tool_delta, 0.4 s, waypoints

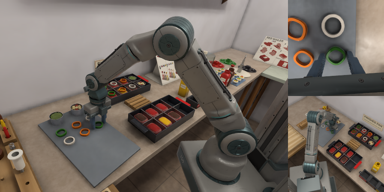R -147 553 610, 0 100 0, 64 0 77, 48. Base. Camera 578, 6 53 85, 99 -12 0

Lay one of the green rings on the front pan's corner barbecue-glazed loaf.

R500500501500500500497 B500500500
